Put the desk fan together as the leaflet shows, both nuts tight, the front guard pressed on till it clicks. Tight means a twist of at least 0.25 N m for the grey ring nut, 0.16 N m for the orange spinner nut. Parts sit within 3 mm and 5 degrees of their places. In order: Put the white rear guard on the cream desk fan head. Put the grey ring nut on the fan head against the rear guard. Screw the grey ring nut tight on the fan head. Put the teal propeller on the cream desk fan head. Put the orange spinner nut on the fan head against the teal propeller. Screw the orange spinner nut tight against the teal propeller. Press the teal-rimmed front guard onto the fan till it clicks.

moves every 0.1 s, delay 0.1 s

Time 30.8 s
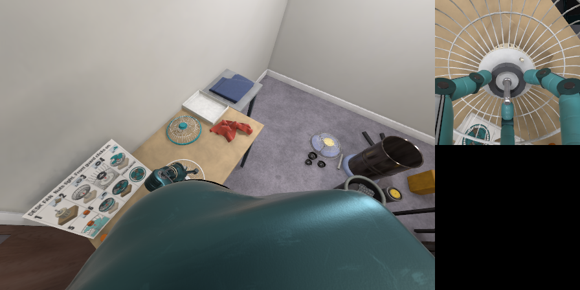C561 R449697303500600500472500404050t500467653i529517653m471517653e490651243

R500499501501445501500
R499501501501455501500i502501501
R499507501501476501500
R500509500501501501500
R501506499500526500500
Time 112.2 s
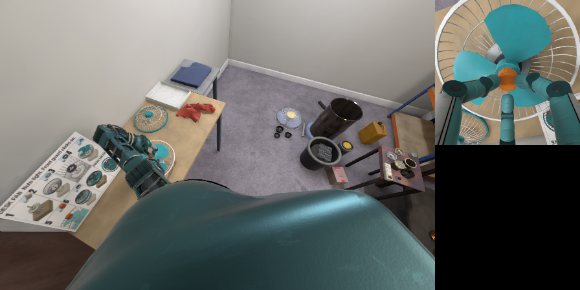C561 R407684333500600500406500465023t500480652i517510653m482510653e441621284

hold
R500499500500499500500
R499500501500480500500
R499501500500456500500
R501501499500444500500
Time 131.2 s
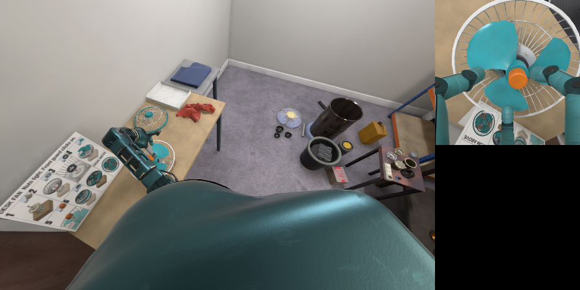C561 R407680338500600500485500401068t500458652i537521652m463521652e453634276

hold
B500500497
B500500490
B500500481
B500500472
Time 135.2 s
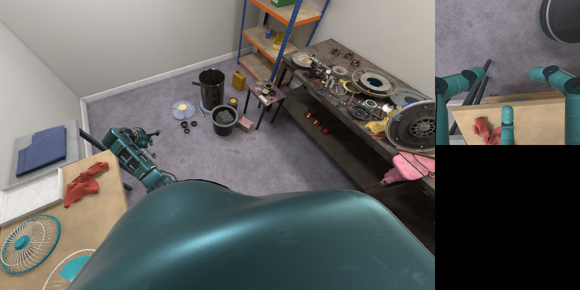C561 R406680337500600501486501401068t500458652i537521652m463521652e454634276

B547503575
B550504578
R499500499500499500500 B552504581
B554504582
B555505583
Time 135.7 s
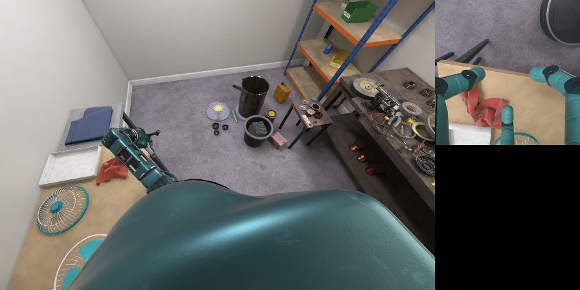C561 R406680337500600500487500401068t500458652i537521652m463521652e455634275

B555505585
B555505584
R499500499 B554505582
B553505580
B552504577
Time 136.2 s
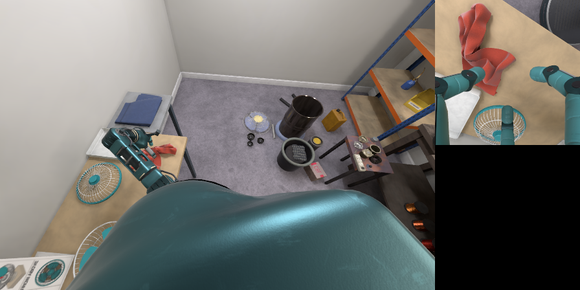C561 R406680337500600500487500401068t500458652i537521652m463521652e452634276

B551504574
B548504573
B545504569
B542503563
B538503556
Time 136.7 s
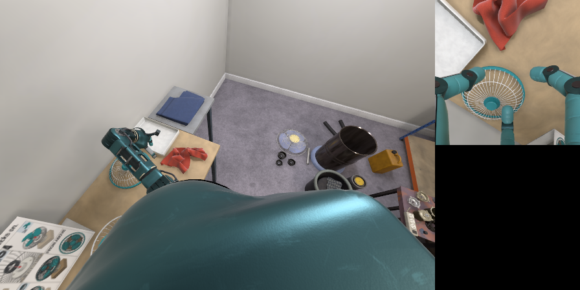C561 R406680337500600500487500401068t500458652i537521652m463521652e455634275

R501499499 B534503551
B530502545
B526502537
B521502530
R501500500500501500500 B516501523
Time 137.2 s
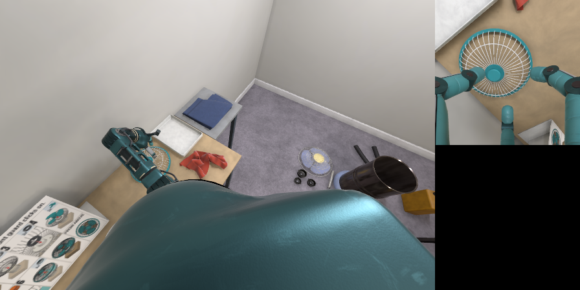C561 R407680337500600500487500401068t500458652i537521652m463521652e453634276

B511501515
R502499499 B506501510
R502498499
hold
hold
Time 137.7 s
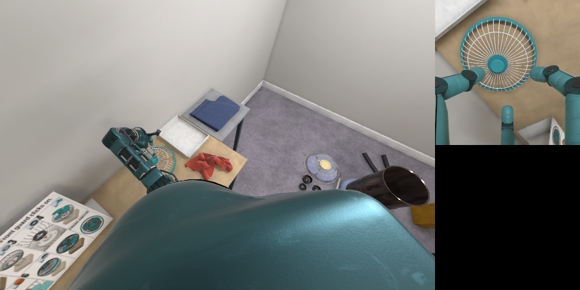C561 R407680337500600500486500401068t500458652i537521652m463521652e453634276

R500500500
hold
hold
hold
hold
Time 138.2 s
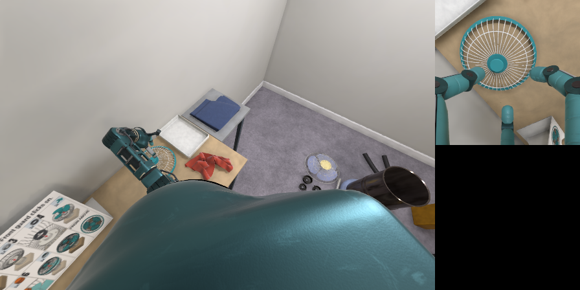C561 R407680337500600500486500401068t500458652i537521652m463521652e453634276

R498507501500495500500 B500500500
R495515503500488500500
R493523504500483500500
R491527506500480500500
R490530506500477500500
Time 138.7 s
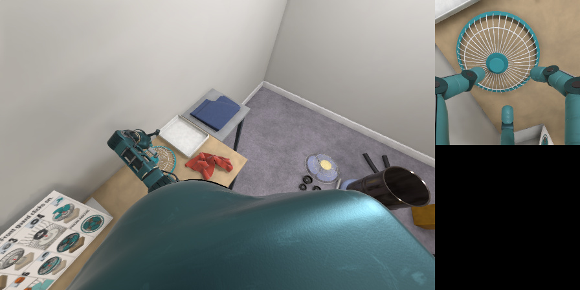C561 R404688339501600500505500400068t500458652i537521652m463521652e453634277

R489531507500476501500
R490529506500478501500
R491525505501480501500
R493519504501484501500
R496514503500489501500
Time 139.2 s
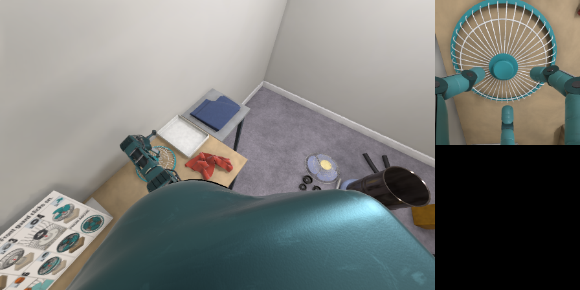C561 R400702341501600500541499409068t500458652i537521652m463521652e453632280

R497507503500494501500
hold
R500500500
hold
hold
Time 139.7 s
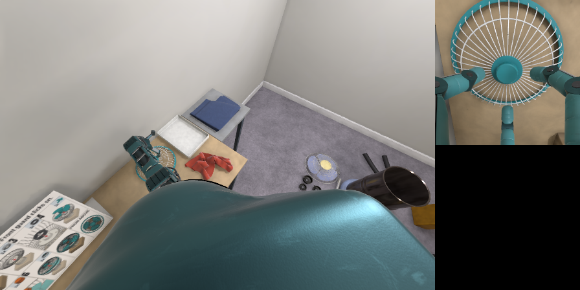C561 R398705342500600500550500414068t500458652i537521652m463521652e452631282

hold
R500502500
R500507500e500507499
R500510500e501513499
R500509500e501512499
Re500504499
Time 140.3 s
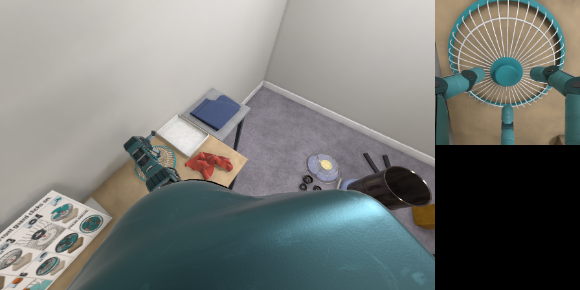C561 R398706342500600500550500414068t500458652i537521652m463521652e452631282

hold
hold
hold
hold
R499509499t500504500i496498500m504498500
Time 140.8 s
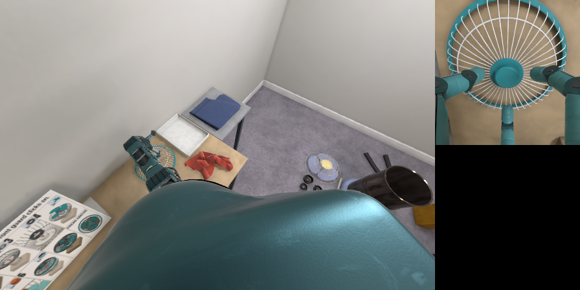C561 R398705342500600500550500414068t500458652i537521652m463521652e452631282

R499517499501499500500
R499519500t500504500i496498500m504497500
R499516501500499500500t500504500i496498500m504497500
R500510500t500504500i496498500m504497500
Rt500504500i496498500m504497500
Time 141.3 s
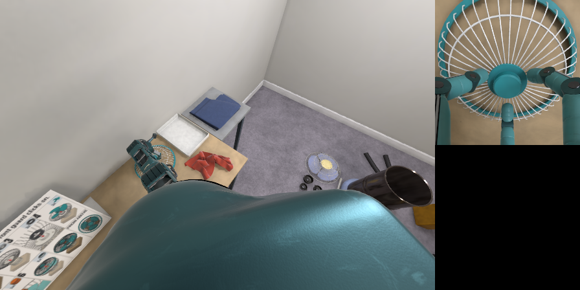C561 R398713342500600500552500414057t500463652i532519652m468518652e449627284

Rt500504500i496498500m504497500
Rt500504500i496498500m504497500
R500500500t500504500i496498500m504497500
Rt500504500i496498500m504497500
Rt500504500i496498500m504497500
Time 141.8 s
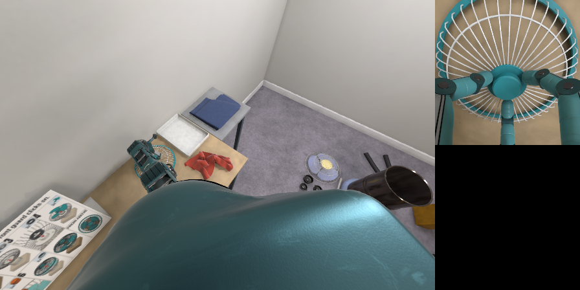C561 R398714342500600500551500414044t500469652i527515652m474515652e449627285

Rt500504500i496498500m504497500
Rt500504500i496498500m504497500
Rt500504500i496498500m500500499
Rt500504499i494497498m507496497
Rt500514494i482490491m519489490
R500499500t500518492i477487487m524486487
R500495500e500496500
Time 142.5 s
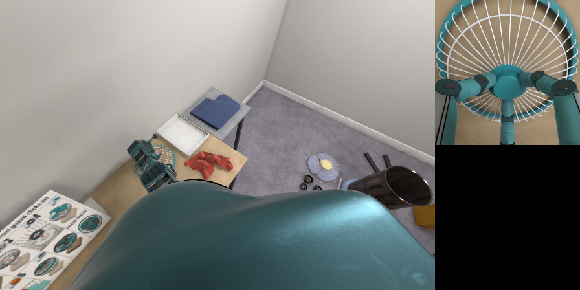C561 R398714342500600500551500414034t500474652i522513652m478513652e449627285

R500490500m522487488e500489500
R500488500t500518491i477487487m523486487e500487500
R500491500t500517492i478487488m523487488e500492500
R500496500t500520490i475486485m526485485e500497500
Rt500522489i472484482m528483482
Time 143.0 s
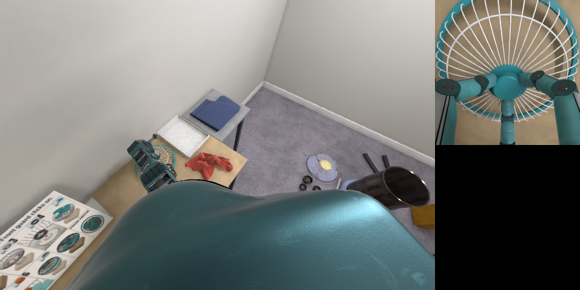C561 R398714342500600500551500414033t500475652i522513652m479512652e449627285

Rt500524488i470483481m530483481
hold
hold
R500493493
R499484484500499500500
R500475473499498499500
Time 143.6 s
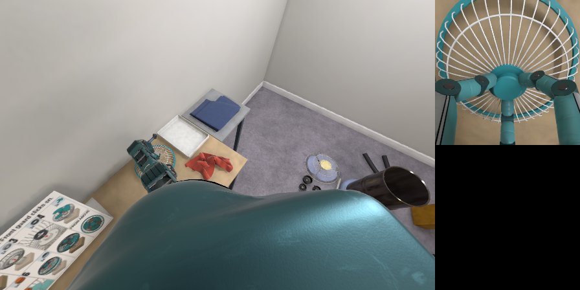C561 R398713341500600500551500414033t500475652i522512652m479512652e450628283

R500467465498497498500
R500462459498497498500
R499459456498497498500
R499458454497497498500
R500459453497497498500
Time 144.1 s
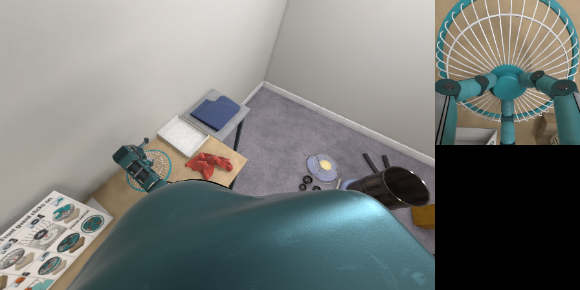C561 R398695323502600498555497417033t500475652i522512652m479512652e458640268

R502462450498496499500
R503466448499496499500
R505470445499497499500
R506475443499497500500
R507479441499497501500
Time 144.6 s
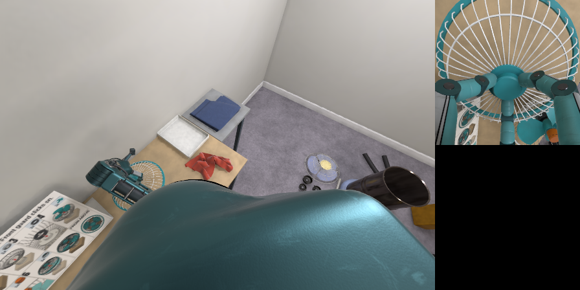C561 R400676295503600497560495420033t500475652i522512652m479512652e462645256

R508483440500498501500
R508486440
R509490439501499500500
R509492439501499501500
R508494440501500501500
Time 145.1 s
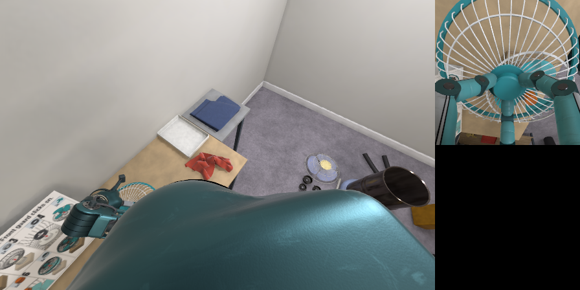C561 R405667263501600498563498423033t500475652i522512652m479512652e468648245

R507497446
R506501456500500500500
R504507470500500500500
R502513484
R501513493
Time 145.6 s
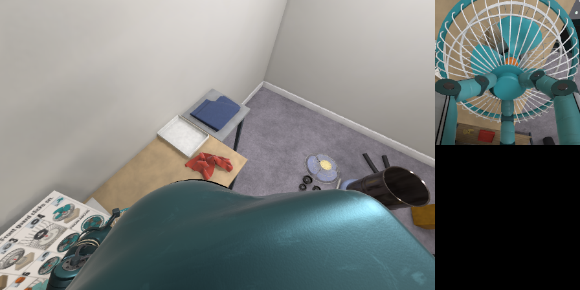C561 R409667238500600500563500423033t500475652i522512652m479512652e472649238

hold
hold
R499499500
hold
R500502500
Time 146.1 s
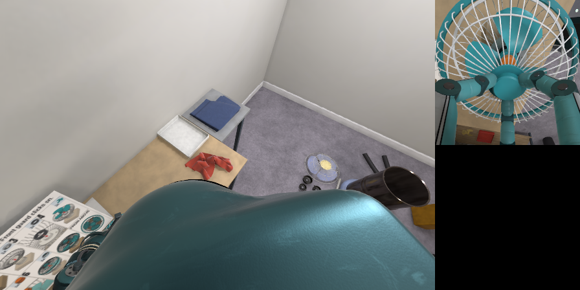C561 R409671236500600500564500423033t500475652i522512652m479512652e473649238

R502507501500499500500
R503511502
R503512503
R502512502
R501512501500499501500
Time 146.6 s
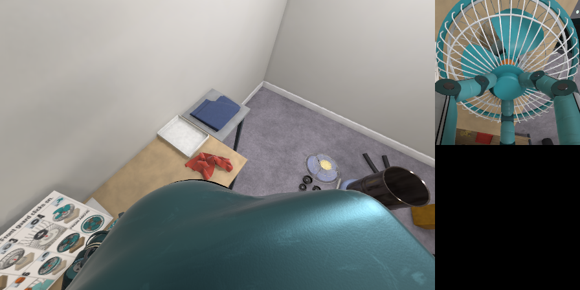C561 R410675237500600500564500423033t500475652i522512652m479512652e476650238

R500512500
R500510500
R500507500
R501507500
R500506500
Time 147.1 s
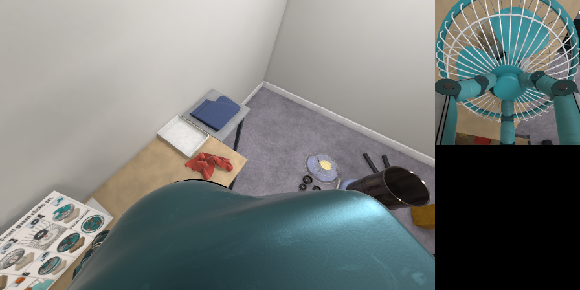C561 R410681237500600500565500424033t500475652i522512652m479512652e480650239

R500506499
R500506499
hold
hold
R498502499
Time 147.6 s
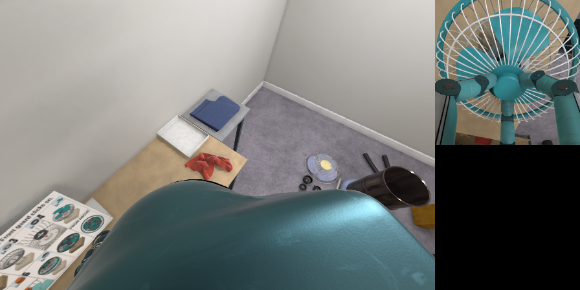C561 R409682237499600500565501424033t500475651i522512651m479512651e479650239

R497499499
R497497499
hold
R497497499
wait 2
R497499499t500513495i484490492m516491493
Rt500499500i499500500m501500500
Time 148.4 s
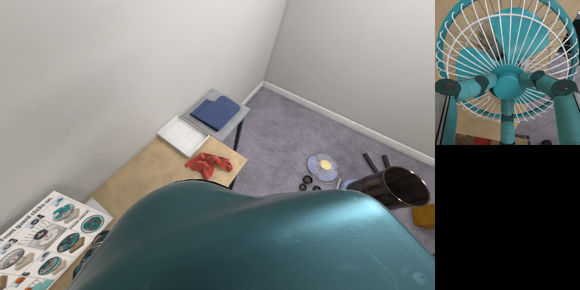C561 R409681237500600500565500424033t500475651i522513652m479512652e479650239

R497500499i501500500m499500500
R497500499t500499500i501501500m499501500
Rt500498500i501500500m498501500
R499497499t500497500i501500500m498501500
R499489499t500491500i506504499m492505500
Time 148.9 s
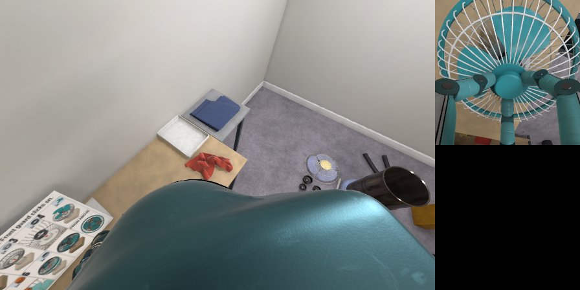C561 R409681237500600500565500424039t500472652i526515653m477513652e479650239

R500479500t500486500i513507499m487508500
R500471500t500482500i518510499m483510500
R500468500t500481500i517510500m482510500
R500471500t500482500i515508500m484510500
R500479500t500489500
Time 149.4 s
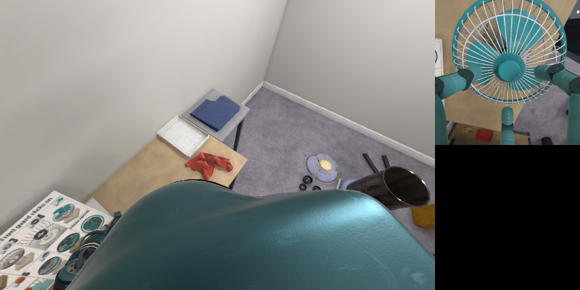C561 R409668237499600500565501424082t500450652i544525652m458524652e474649238

R500489500
hold
hold
hold
hold
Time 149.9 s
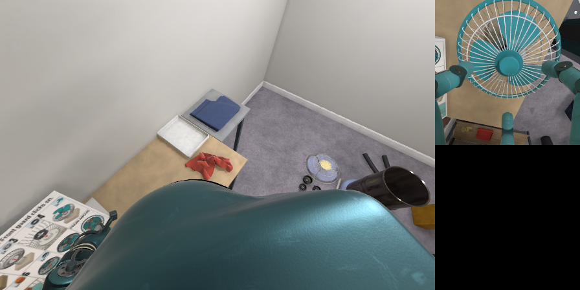C561 R409664237499600500565500424099t500442652i550529652m450529652e470648237

hold
hold
hold
hold
hold
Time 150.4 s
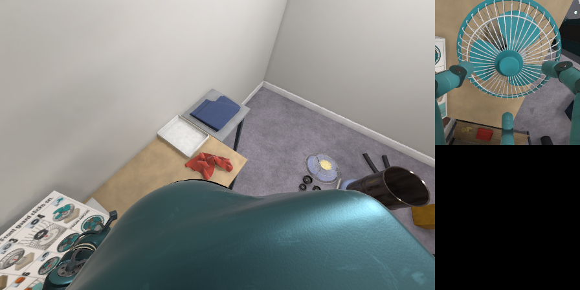C561 R409664237500600500565500424099t500442652i550529652m450529652e470648237

done
